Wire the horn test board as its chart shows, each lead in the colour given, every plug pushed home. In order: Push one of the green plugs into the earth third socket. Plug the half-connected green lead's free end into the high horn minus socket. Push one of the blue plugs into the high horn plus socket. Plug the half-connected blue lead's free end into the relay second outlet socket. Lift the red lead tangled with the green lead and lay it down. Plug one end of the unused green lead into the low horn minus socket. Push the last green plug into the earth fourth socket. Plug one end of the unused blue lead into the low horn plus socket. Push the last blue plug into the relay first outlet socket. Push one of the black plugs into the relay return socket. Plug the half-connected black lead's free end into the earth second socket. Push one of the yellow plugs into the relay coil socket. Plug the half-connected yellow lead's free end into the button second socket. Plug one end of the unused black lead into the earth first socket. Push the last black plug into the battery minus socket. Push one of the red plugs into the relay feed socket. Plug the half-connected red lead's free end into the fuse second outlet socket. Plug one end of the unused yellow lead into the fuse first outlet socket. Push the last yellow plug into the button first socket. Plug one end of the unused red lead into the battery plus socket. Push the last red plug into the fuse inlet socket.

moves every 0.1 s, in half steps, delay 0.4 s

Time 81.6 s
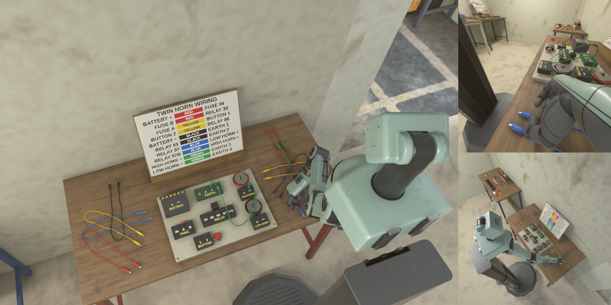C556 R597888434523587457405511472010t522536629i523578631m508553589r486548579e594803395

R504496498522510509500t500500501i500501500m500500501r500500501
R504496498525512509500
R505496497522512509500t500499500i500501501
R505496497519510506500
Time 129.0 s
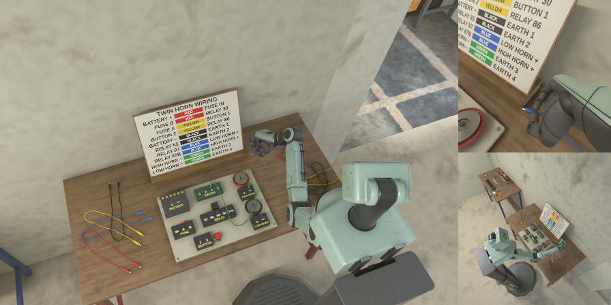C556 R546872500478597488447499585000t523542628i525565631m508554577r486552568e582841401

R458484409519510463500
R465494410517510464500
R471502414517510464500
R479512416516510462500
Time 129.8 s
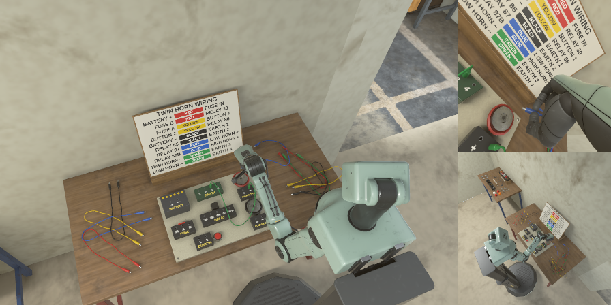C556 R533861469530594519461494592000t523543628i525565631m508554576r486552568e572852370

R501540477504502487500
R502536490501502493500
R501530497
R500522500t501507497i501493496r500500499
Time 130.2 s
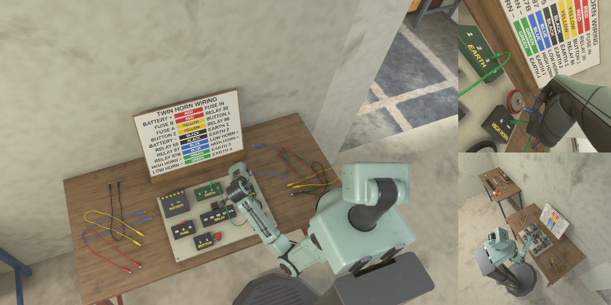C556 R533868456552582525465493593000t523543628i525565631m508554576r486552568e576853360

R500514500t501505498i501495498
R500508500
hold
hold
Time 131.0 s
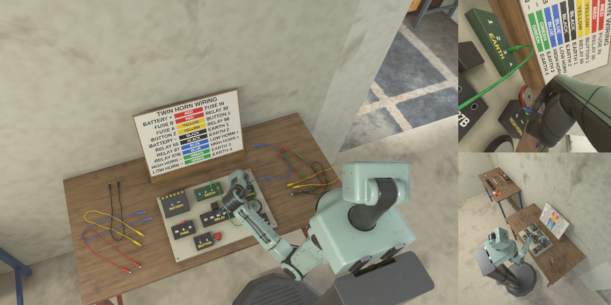C556 R533875454554580525465494594000t523542629i525565631m508554576r486552567e577854358

hold
R504506503499500494500
R505512506500500487500
R505512506
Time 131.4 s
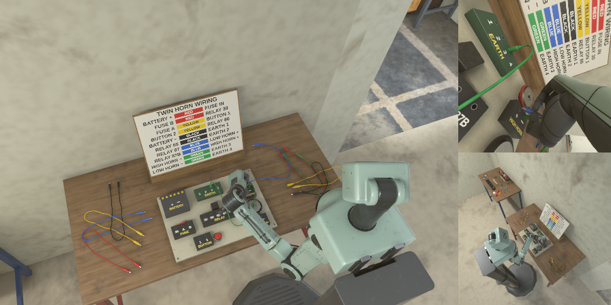C556 R533875454554580525465494594000t523542629i525565631m508554576r486552567e577854358

R505508506
R505506504
R505506504
R502506504
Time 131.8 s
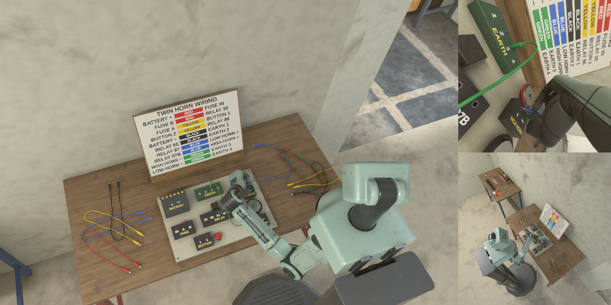C556 R534877455559577525465496594000t523542629i525565631m508554576r486552567e577853358

R502504504
hold
R500500500501500497500
R495500498503500494500
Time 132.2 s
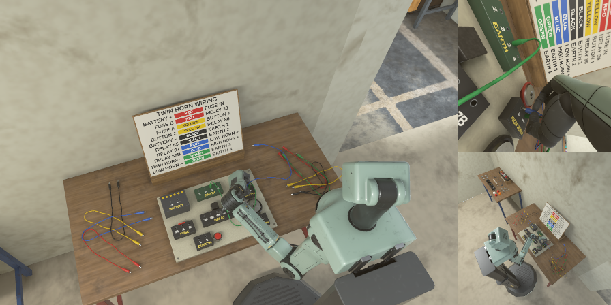C556 R535878456559577525465496594000t523542629i525565631m508554576r486552567e577853358

R491500496503500489500
R488500495504502487500
R487500493504502487500
R488500495504500487500
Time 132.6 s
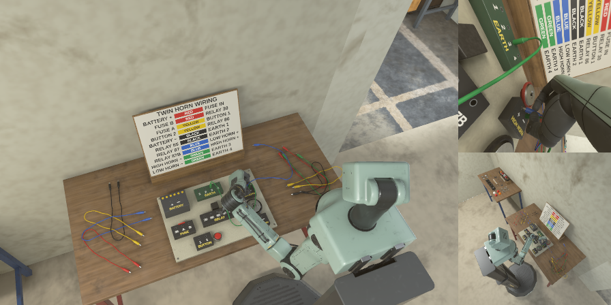C556 R535878456561575526465496594000t523542629i525565631m508554576r486552567e577853359

R488500495504500487500i501495497
R488502495504500487500t501506498i501494497
R488502495505500488500t501507497i501493496
R494502497503500492500t502508496i502492495
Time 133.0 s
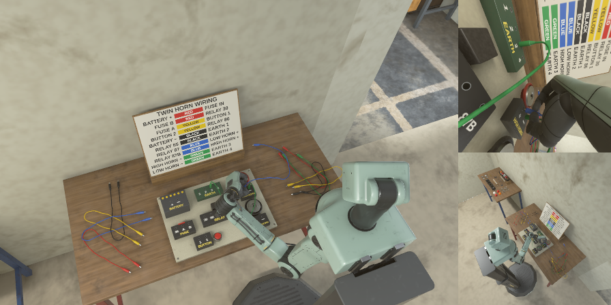C556 R533878455568568528465496594000t523542629i525565631m508554576r486552567e574853360

R497502499501500497500t502509496i502491495
Rt502510496i502490494
Rt502510495
Rt502513494i502487492r500500501
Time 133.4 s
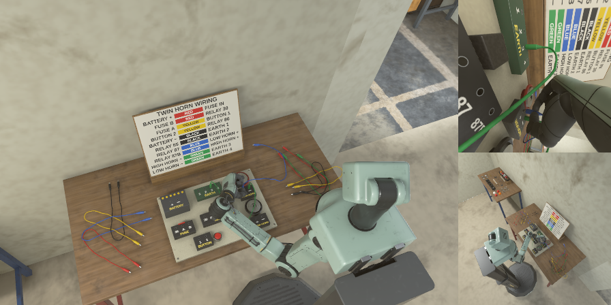C556 R531878454574561530465496594000t523543629i525566632m508554576r486552567e572853361

Rt503520489i504481487m500500501
Rt504523486i503477482
R503500496t505524486i500476482
R502498495t506520489i503478484m500500499r500500499
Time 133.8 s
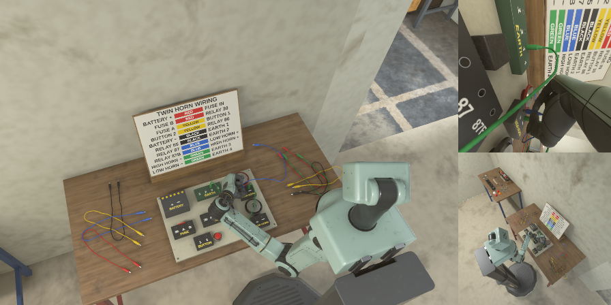C556 R531878455574561530465496594000t523543629i527566632m508554576r486552567e572853361

R501500497501500497500t505516492i504482488m500501497r500501498
R500502500503500492500t504512494i503486490
R500502504503502492500t503512494i503488492m500500499
R502502508503502492500t503513493i503487491m500500501r500500501
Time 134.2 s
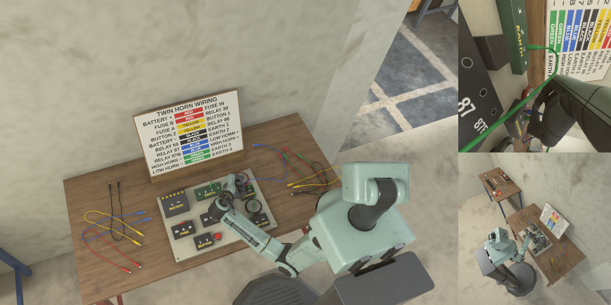C556 R531878454574561530465496594000t522544629i525566633m508554577r486552568e572853360

R503504505t503516492i502484489
R503502501t502512494i499487492
R503502496500498504500i502488492
R502502495497498508500
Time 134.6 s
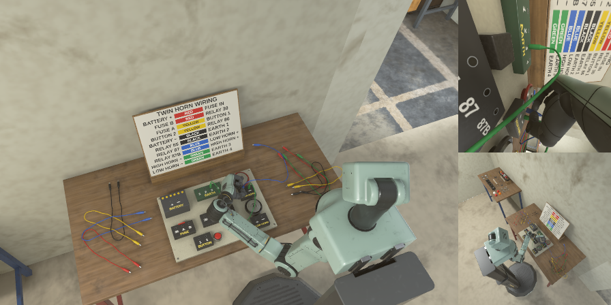C556 R532878455577556530466496594000t524543629i528565632m508554574r486553566e571853361

R499504498497500508500t502515492i501486491r500499500
R499504503497500506500
Rt503514493i501487492
R498504501t503516491i502485490
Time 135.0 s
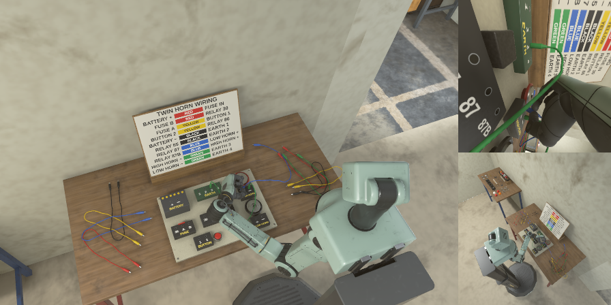C556 R532878454575558531465496594000t524543629i527564631m508555575r486553567e572853360

Rt504518490i503483489
Rt504520488i504481487
Rt504522487i504479485
Rt504524485i505478483
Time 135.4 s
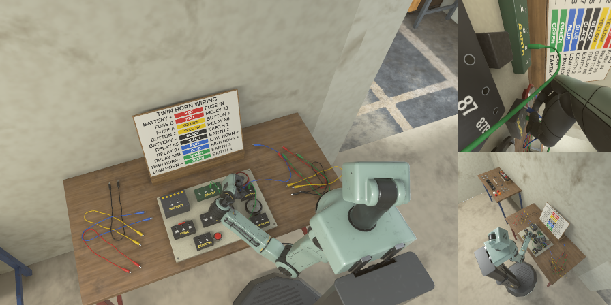C556 R532879454574561530465496594000t523543629i525565631m508555575r486552567e572853360

hold
Ri505478484
hold
hold
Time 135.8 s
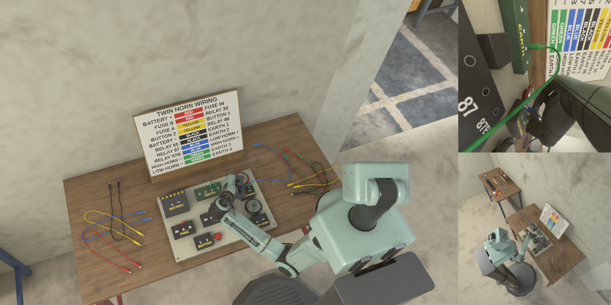C556 R532879454574561530465496594000t524543629i525564631m508555575r486552567e572853360

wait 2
R500502500t504523487i505479485
Rt503519489i504482488
R500502500t503517491i504484490
Rt502515492i503486491
R500498500500500500500t502514493i503487492
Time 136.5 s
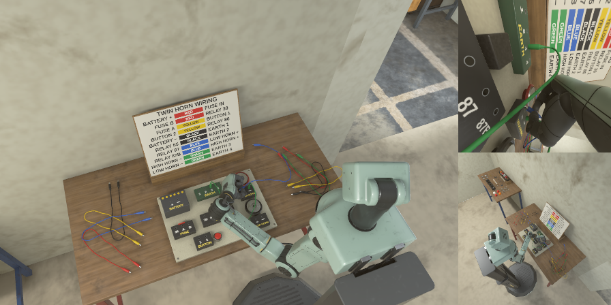C556 R531879454574561530465496594000t524543629i525564631m508555575r486552567e572853360

R500494500499500503500t502513493i503488492
R502490499497500511500t502511495i502490494
R504488498495500521500t501507496i501493496
R506490499491500527500t500506497i501495497
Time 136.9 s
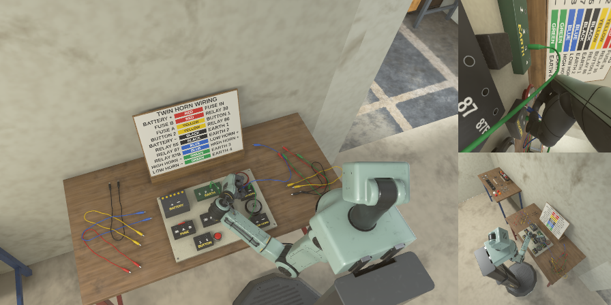C556 R531878454574561530465496594000t524543629i525565631m508555575r486552567e572853360

R508492498491498530500
R506496499491498525500i501494497
R504496500494500519500t501508496i501493496
Rt501507497i501494497
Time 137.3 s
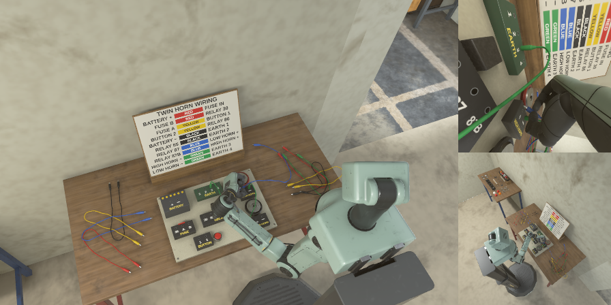C556 R532877454564572527466495594000t524542629i525565631m508555575r486552567e574853359

Rt501506497
hold
Ri501495497
hold
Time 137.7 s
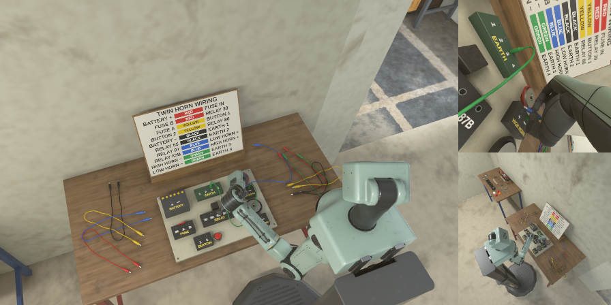C556 R532876454553581524466495594000t524542629i525565631m508555575r486552567e577853358

R504504503503500492500
R510510506504500487500
R511512508505500484500
R511510508505500484500
R508510507503500489500
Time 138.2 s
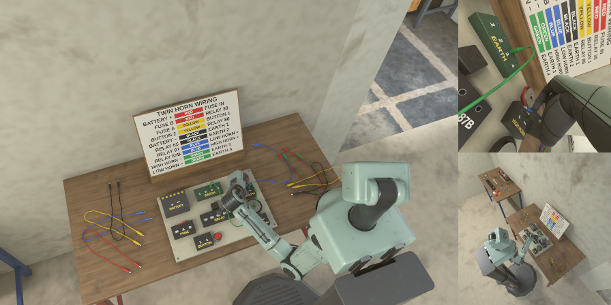C556 R533877454555580525466495594000t524542629i525565631m508555575r486552567e577853358

R507508505
R505506506
R505506504
R503506505m500499501
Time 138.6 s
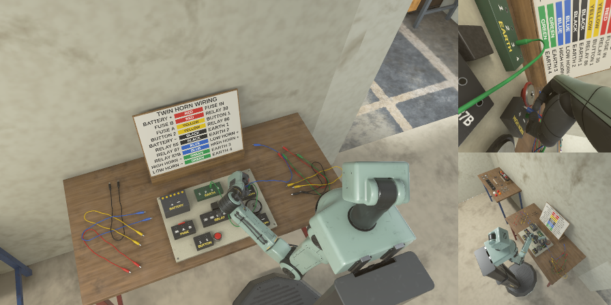C556 R535879456564572527465496594000t524542629i525565631m508555575r486552567e576853358

R503508505t500508497i501494497
Rt501509496i501493497
R501506502499500498500t501510496i501492496
R498504501502500495500i502491496
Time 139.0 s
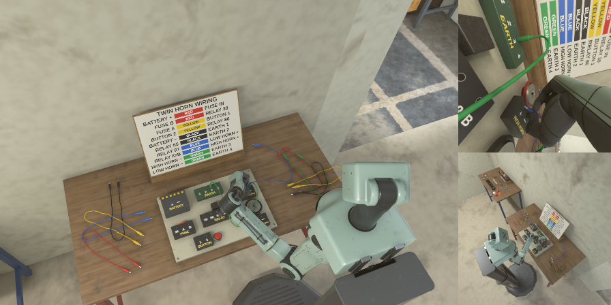C556 R536880457564572527465495594000t524542629i525565631m508554575r486552567e577853358

R495504498503500492500t502512495i502490495
R494502497503502492500
R491500496504502491500
R489498497503500489500
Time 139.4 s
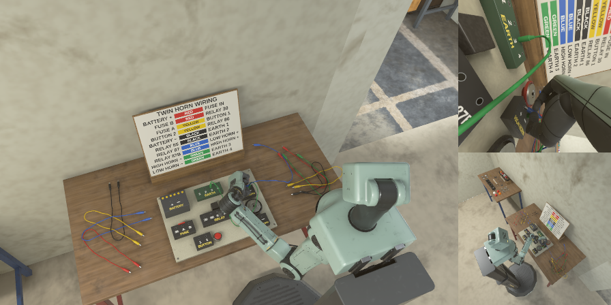C556 R536880457565571528465495594000t523542629i525564631m508554576r486552567e576853359

R489500497502500490500
R489500497503500492500
R488502495504500491500
R488502495504500491500
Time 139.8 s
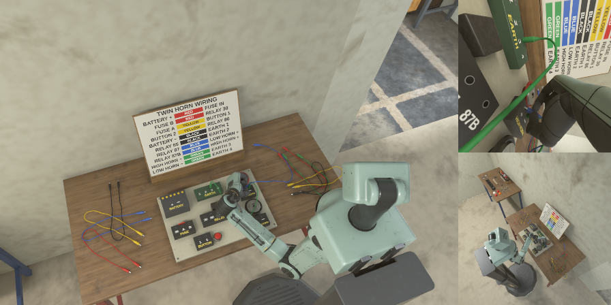C556 R535879456570566529465495594000t523542630i525564632m508554576r486552567e575853359

R489502497503500489500
R489504497502502490500
R489504497503502492500
R492504497502500495500
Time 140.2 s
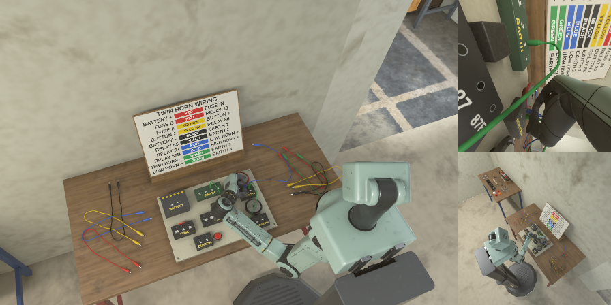C556 R533879455574560531465495594000t523543630i525565632m508554576r486552567e573853360

hold
hold
hold
Rt503514493i503487492r500500501
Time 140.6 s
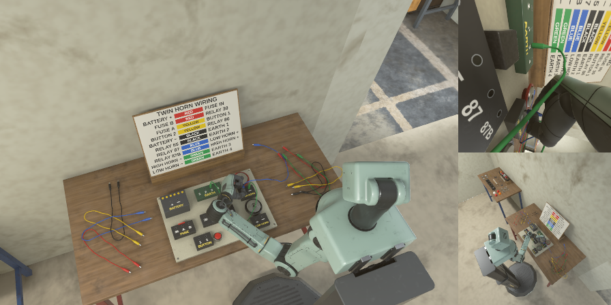C556 R532879455578554531465495594000t523543630i525565632m508554576r486552567e571853361

Rt504521487i504481486m500500501
R497502499499500503500t505525484i506478483
R496502500t505526484i506476483
R496502500501500497500m500500499
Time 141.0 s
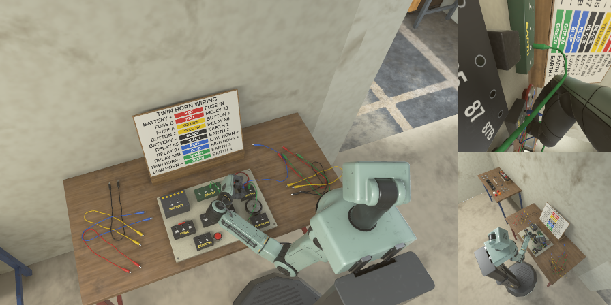C556 R531879455578554531465495594000t523543630i525565632m508554576r486552567e571853361

R497504499503500492500i506476482r500500499
R499504498503500492500
R503504496503500492500
hold
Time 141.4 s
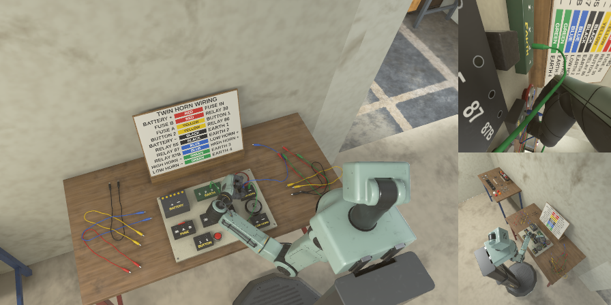C556 R531879455578554531465495594000t522543630i525565633m508554577r486552568e570853361

R502506499
R501506502497500504500
R499506503497500506500
R500506500497500508500
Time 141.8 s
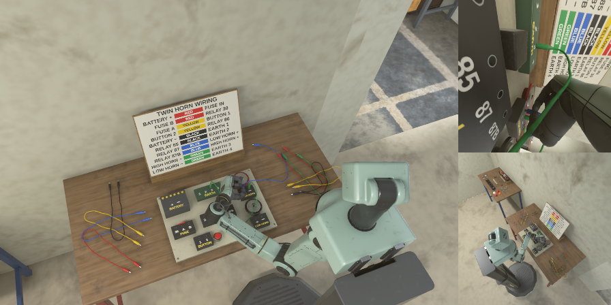C556 R532879455581549533465495594000t523543630i524565633m508554576r486552567e570853361

R499508498497500508500
hold
hold
hold
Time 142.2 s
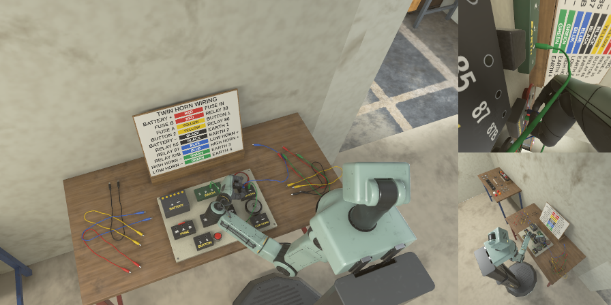C556 R532879455579552532465495594000t523543630i524565633m508554576r486552567e570853361

hold
hold
hold
hold
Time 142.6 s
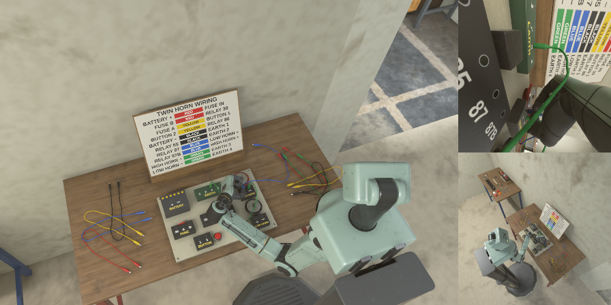C556 R532879455578554532466495594000t522544630i524565633m508554576r486552567e571853361

R501510497
R500514496
R501516497
R501516497
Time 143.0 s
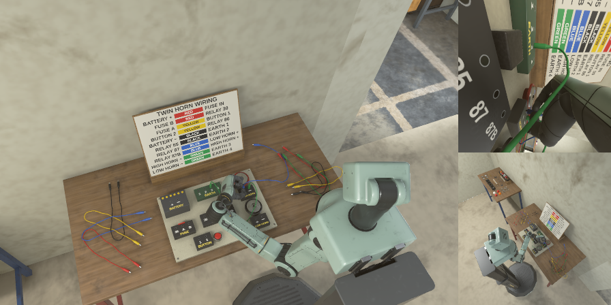C556 R532879455578554532466495594000t522544630i524565633m508554576r486552567e571853361

R499518498
R499522498
Rt504524485i506475481
R500520496
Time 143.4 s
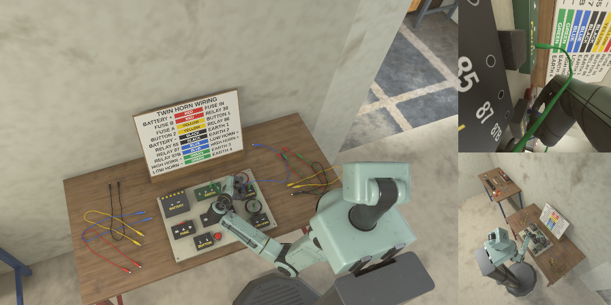C556 R532881455578554532465494594000t522544629i524566633m508554576r486552567e571853361

hold
R501518497
hold
hold
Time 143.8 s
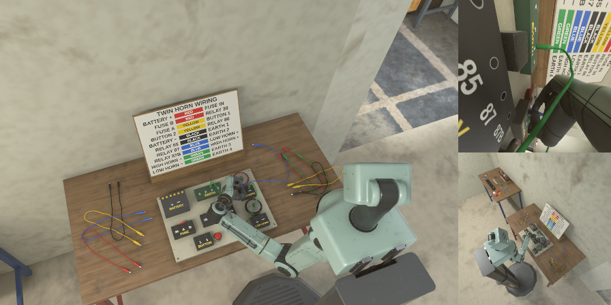C556 R531881454578554532466494594000t520544629i524566633m508554576r486552567e571853361

R502508499
R500500500
R500498500497500499500
R500496500
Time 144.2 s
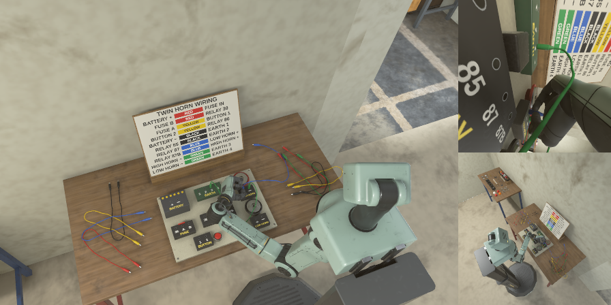C556 R531881454578554532466494594000t519544629i524566633m508554576r486552567e571853361

Rt506523486i506476482m500501500
Rt505519489i505480485m500501499
R499498498t505521487i505478483
Rt505523486i506476482
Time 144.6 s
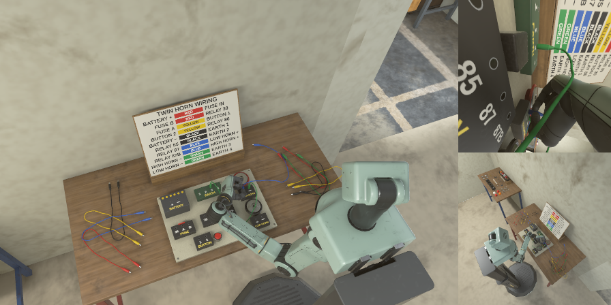C556 R531881454578555531465496594000t520544629i524566633m508554576r486552567e571853361

Rt504519489i505480486
R499502498t501507497i501493496
R499504498t500499500i500501500
hold
Rt501498500i500501500
Rt500498500i500501500
Rt500497500i500503500
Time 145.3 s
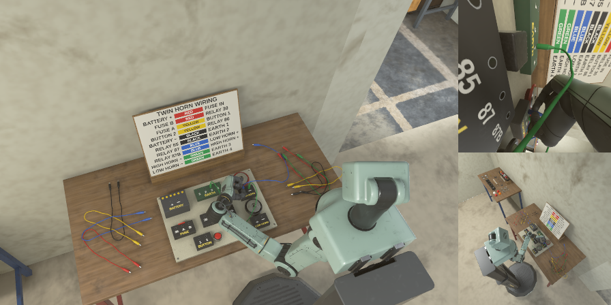C556 R531881454578554531465495594000t520544629i524566633m508555575r486552567e571853361

R499498498t500494500i499508499m500499504r500499504
R494492497t501492500i499511497m500499507r500499506
R487478496498498505500t501495500i499506498m500499507r500499506
R481464494495498512500t501499500m500500507r500499506
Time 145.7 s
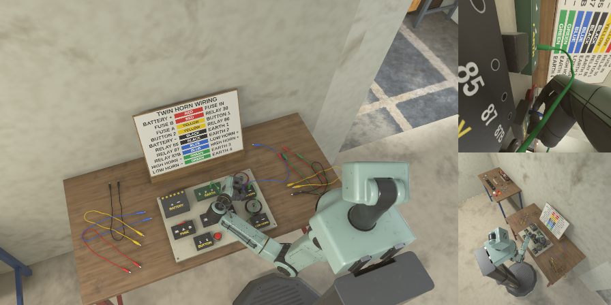C556 R531881454578555531465496594000t520542629i524568633m508555575r486552567e571853361

R478448493494500519500t501502500i500499500m500500507r500499506
R481440494492500524500m500499506r500498505
R484450495492500520500r500499503
R489468497496500513500
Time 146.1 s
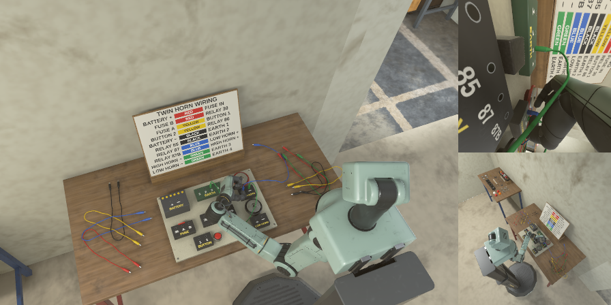C556 R529878453576557531465496593011t521535629i523577631m508553582r486550573e570853361

R495484498497500506500
R500496500
R501500502500500500500
hold
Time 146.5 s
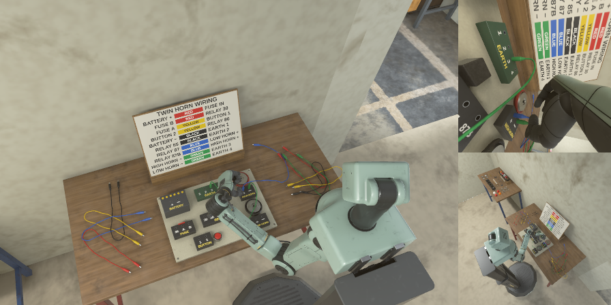C556 R525868452566569528465495594009t522537629i523577631m508552589r487548579e568852363

hold
R505492509500502504500
R511484521497504511500
R521480541492506520500
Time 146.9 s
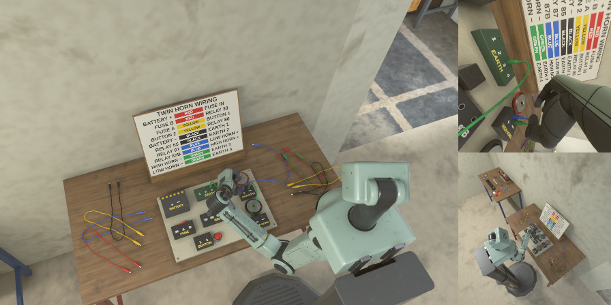C556 R525867452565571528465496594009t522537629i523577631m508552589r486548579e568852363

R529478560489508526500
R536480574488510533500t500500499
R541486583489512540500
R545492587490512541500
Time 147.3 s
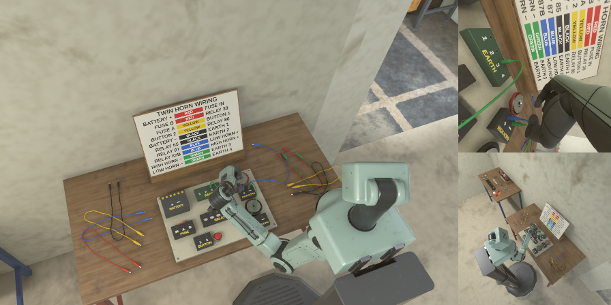C556 R527864456560577524468496595009t522537629i523577631m508552589r486548579e567852365

R546496589491514543500
R548500592492514545500
R548502597492514549500
R549502599494516550500
